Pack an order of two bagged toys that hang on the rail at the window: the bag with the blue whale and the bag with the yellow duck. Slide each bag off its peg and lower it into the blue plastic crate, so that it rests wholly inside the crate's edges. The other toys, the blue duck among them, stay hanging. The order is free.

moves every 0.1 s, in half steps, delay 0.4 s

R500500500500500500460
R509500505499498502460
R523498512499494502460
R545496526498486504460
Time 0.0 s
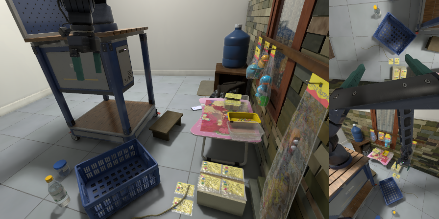C529 R429539389490599492510509599110e436365441

R564496537494480506460
R587496549493474508464
R604494556493470510500
R613492564492468511500
R619492566492466511500
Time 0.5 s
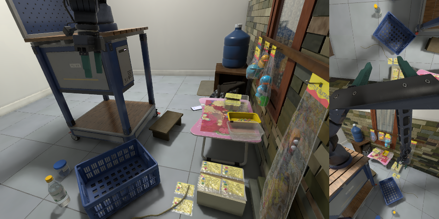C529 R435539393489599490504510599052e442364444

R620494567492466511500
R620494567492466511500
R623494567492466511500
R622492568492464511500
R622492568492464511500
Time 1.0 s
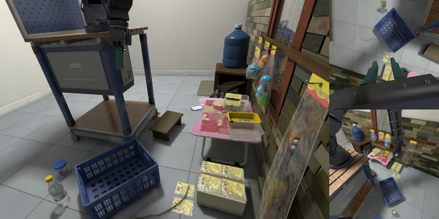C529 R457538405485597481481516597034e468364462

R622492568492464511500
R623492567492466511500
R625494568492466511500
R625494568492466511500
R622494568490464510500
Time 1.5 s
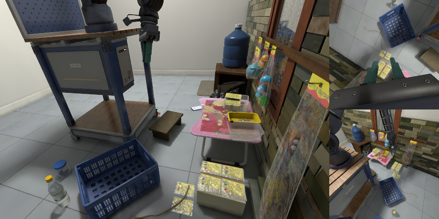C529 R482536419483594472456518588034e490367488

R622492568490464510500
R622492568492464511500e546532629
R625492568492466511500e539532621
R625492568492466511500e532532613
R625494568492464511500e526532603
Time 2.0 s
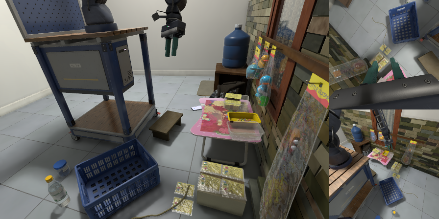C529 R505535432484591463436519575034e501371509

R625492568492464511500e521530596
R625492568490464510500e518530589
R624492569490466510500e515530581
R624492569490466510500e515532574
R626494570492466511500e514532567
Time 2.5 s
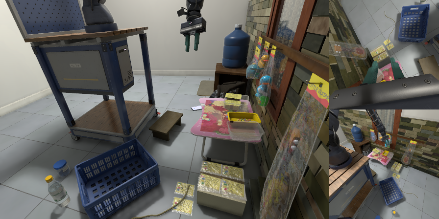C529 R531534446487588453418517555034e509377534

R627494568492464511500
R627492568492464511500
R625492568492464511500
R627492568493464510500
R625492568493464510500
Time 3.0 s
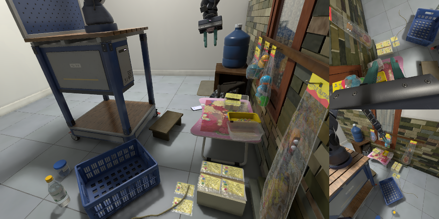C529 R559532461493583445405512530034e513384552

R624494569492466511500
R615494565493468510500
R603494558492472507500e513536527
R583496545494476506500e511530522
R561496535495482504500e509524516
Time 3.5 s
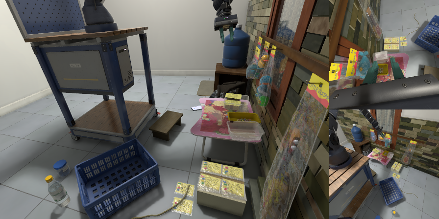C529 R585531476501579439400505505034e515391560

R539496521
R519498510499494502500
hold
R502500501
hold
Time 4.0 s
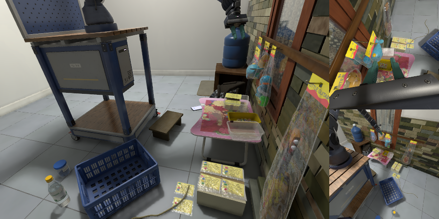C529 R601530485507577437401500489034e517397563

hold
R512508495
R526516489
R545528479
R557536474
R562544470
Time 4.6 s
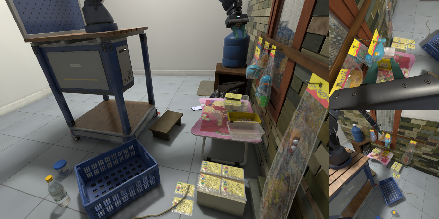C529 R603530485508577437401500488034e518397563

R557544470
R540542465
R519538465
R502534462
R493528462
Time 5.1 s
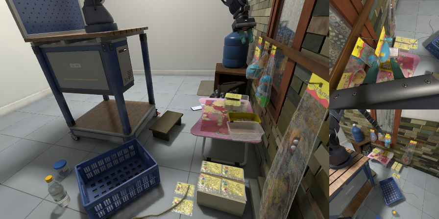C529 R613537480507577437401500488034e524408556

R487522457
R486518458
R486514463
R488512468
R492508477
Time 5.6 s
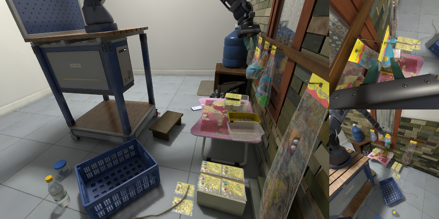C529 R615544472507577437401500488034e527415550

hold
hold
R498500499500498500466
hold
R500498500
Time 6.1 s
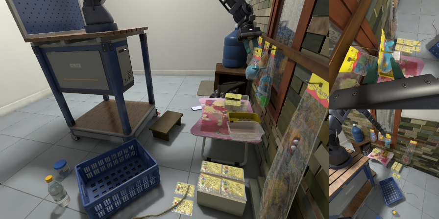C529 R613546466508577437401500488034e527416547

hold
hold
hold
hold
hold
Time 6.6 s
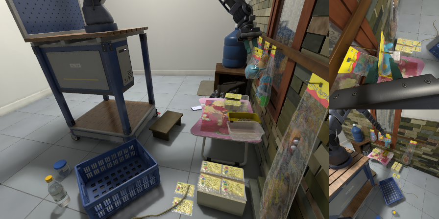C529 R613546466508577437401500487007e527415547

R493496505
R485492510
R477490513
R474492511
R475492509
R476492507e492486523
R476490507
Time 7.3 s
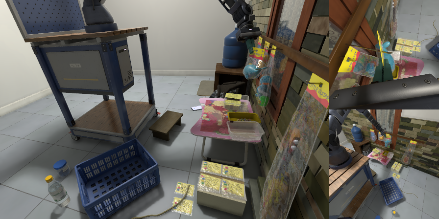C529 R611546467508577437401500487001e527414549

R472492510
R461492513
R453492516
R455492516
R462494511
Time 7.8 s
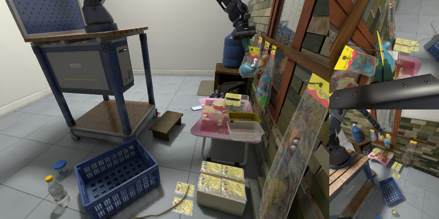C529 R607544469508577437401500487001e525411552

R476496507
hold
hold
hold
hold
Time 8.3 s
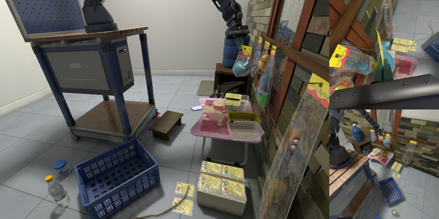C529 R598543472508577437401500487001e523406558

R484500505500498504500
R463502510499494511500
R433506511497490519500
R407516509497484526500
R386530495497482530500
R374544480499478536500
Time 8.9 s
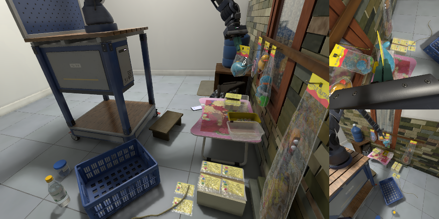C529 R596543472508577437401499487001e522405558

R370556466500478538500
R371564457499476540500e514526487
R373566454501476539500e518536483
R374568452501478539500
R375566450504478539500
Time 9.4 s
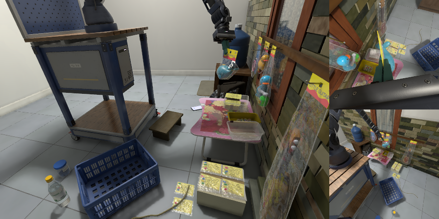C529 R575548472500577436406479475001e521403560

R374566452506478540500
R374566452506478540500
R374566452509478539500
R373568454509478539500
R374566452511478538500
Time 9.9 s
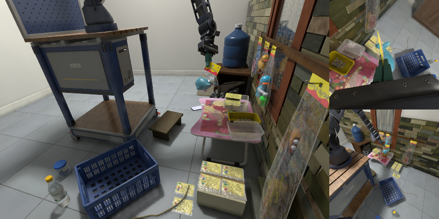C529 R552561463490576436418457461001e524409557

R373568454511478538500
R375566453514478537500
R375566453514478537500
R374566452515478535500
R374566452516480534500
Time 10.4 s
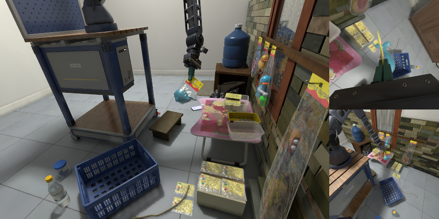C529 R523576452479576438443439445001e529423546

R373566454513486530500
R375566453511498522500
R374568455505508512500
R374566452502516505500
R374566455501520503500
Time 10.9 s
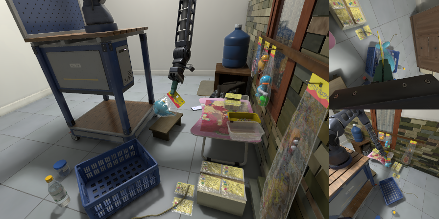C529 R498590442469575442469434432001e533440536

R375566453499522502500
R375566453499524502500
R374566455499524502500
R374566455499524502500
R376566456497522501500
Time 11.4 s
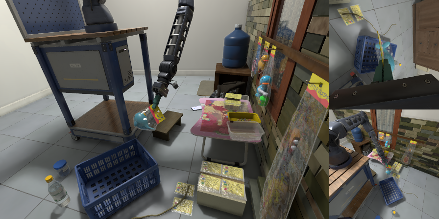C529 R472604432459575447469434431001e533462526

R376568456497522501500
R381574456499522502500
R384580458500522500500
R397592463500520500500
R410604469499516502500
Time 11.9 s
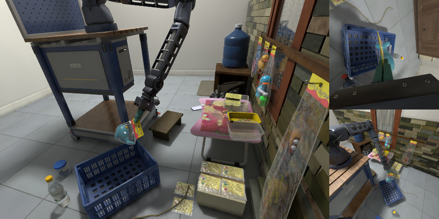C529 R449617423451574454459434437001e530478512

R429616475499512502500
R446622482500510500500
R465628488e434588442
R481630494
R492634498
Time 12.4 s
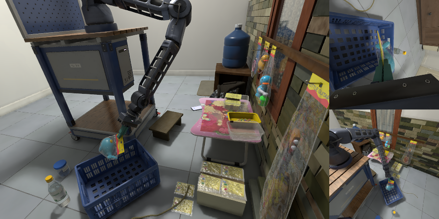C529 R426634415444573461451433444001e520496491

R497632501
R499624502
R499614502
R500592500500500500500e436554459
R500572500e437532443
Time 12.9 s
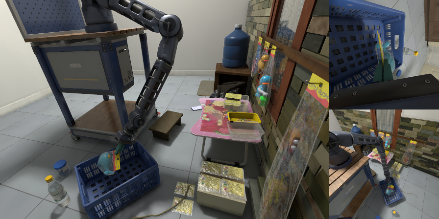C529 R418664412442573464448433447001e503517476

R500552500e440514434
R500540500500500500533e447506437
R503524499e464502458
R503512499e480500478
Re493500492
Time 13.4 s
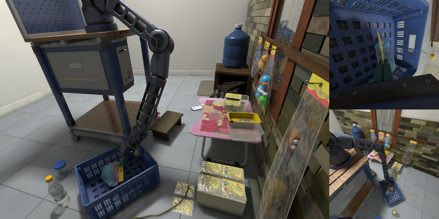C529 R418684412442573464449433447001e490527466

hold
hold
hold
hold
R510486507
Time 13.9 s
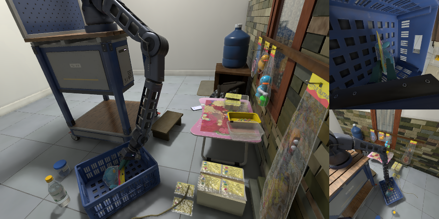C529 R418688412442573464449433447024e485527460

R520472513
R531454519
R531438519
R521414511
R507394504
R501374498498500499500
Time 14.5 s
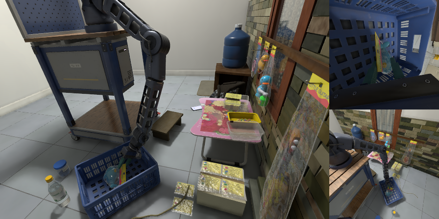C529 R421685414442573464449433447034e489524462

R503364499
R524364511495502497500
R548374524493502496500
R577394539489502494500
R596410550487502491500
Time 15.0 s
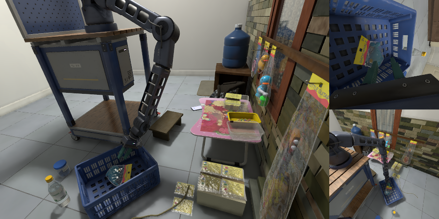C529 R423663415443573463448433447034e504509471

R608424556485502490500
R616430558485502490500
R618432559486504488500
R618432559486504488500
R615432560486502488500
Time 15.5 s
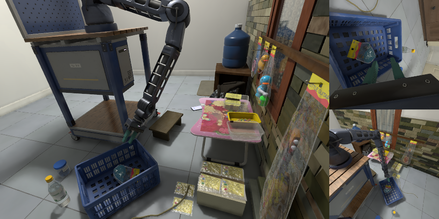C529 R436643421446574459444432452034e518496488

R617434561486502488500
R615434560487502486500
R617432557487502486500
R616432558488502484500
R618432559490504485500
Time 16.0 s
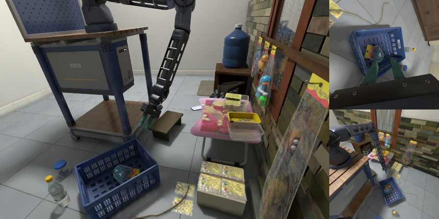C529 R463628435452573452437433460034e530475511

R620434560490504485500
R618434559490504485500
R617432561490502485500
R618432559488502484500
R618432559490502485500
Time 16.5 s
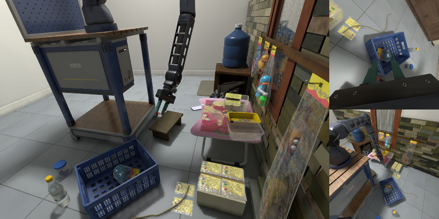C529 R487614447459574447429437467034e533455523

R618432559491502484500
R618432559491502484500
R619432562491502484500
R618432559491502484500
R617432561493502483500
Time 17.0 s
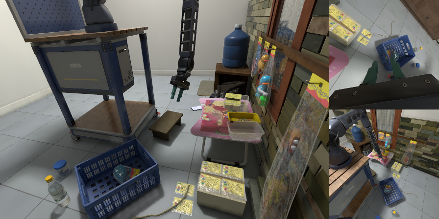C529 R509601458465574442423442472034e533441531

R618434559493502483500
R620432560493504483500
R617432561493504483500
R617432561494502481500
R619432562494502481500
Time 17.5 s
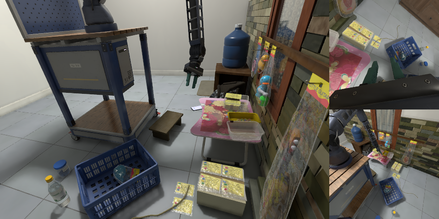C529 R533587471474574438416451477034e531426540

R618432559494502481500
R618432559496502482500
R617432561496502482500
R619434562496502482500
R619432562497502480500
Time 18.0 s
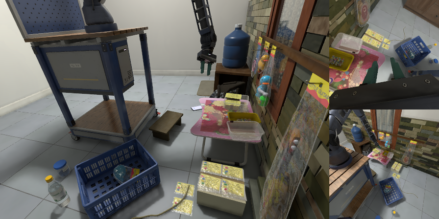C529 R560572485483574435410462481034e527414548

R620432560497502480500
R617432561499502481500
R617434561499504481500
R617432561499504481500
R619432562499502481500
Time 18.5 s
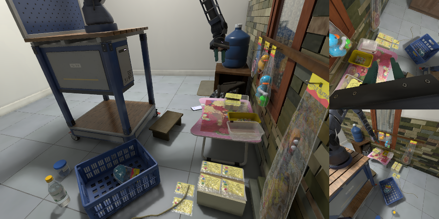C529 R584558497491574434405474483034e524409553

R619432562499502481500
R617434561501502482500
R615434560501502482500
R605440554501502482500
R592446548501502485500
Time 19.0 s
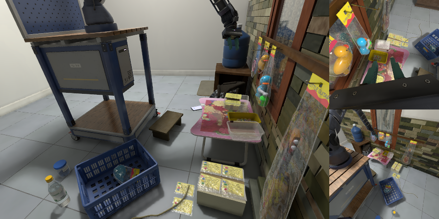C529 R608544510500575433402486486034e524409557

R571460536502500488500
R550470525500500491500
R528484515
R514492508
hold
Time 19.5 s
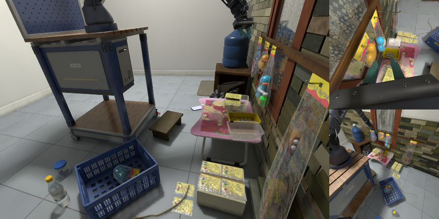C529 R628533520506575434401497487034e525412558

hold
hold
R514506496
R531514494
R552524487
R568532484
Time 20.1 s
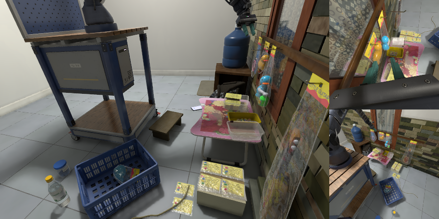C529 R633531523509574434401500487034e525415559

R576538482
R573540478
R551540473
R529538468
R507534463
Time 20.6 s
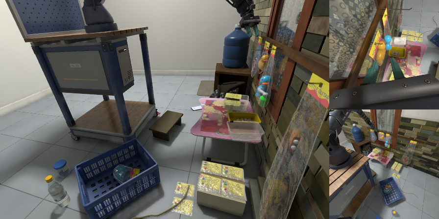C529 R641534521508574434401500487034e530429555

R495530459
R488526459
R486520458
R487514461
R487512466
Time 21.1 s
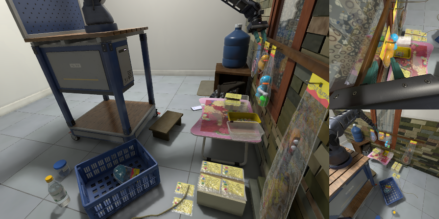C529 R649542515508574434401500487034e532443550

R490508476
hold
hold
R500500500500500500466
hold
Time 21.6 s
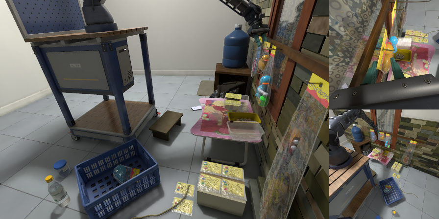C529 R647546507509574434401500487034e532441547

hold
hold
hold
hold
hold
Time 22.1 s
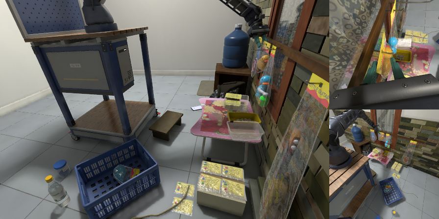C529 R647547506509574434401500487025e533441547

hold
R493494505
R485492508
R478490511
R474490511
R475492509
R476490507
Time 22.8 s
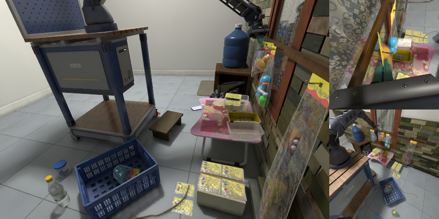C529 R646546506509574434401500487001e532441547

R475490509
R472492510
R463492514
R453492516
R453494516
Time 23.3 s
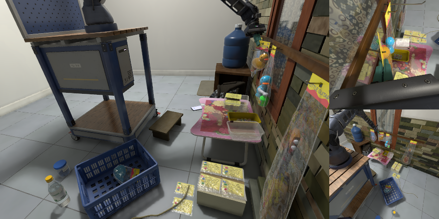C529 R641545508509574434401500487001e531432550

R461494513
R475498509
hold
hold
hold
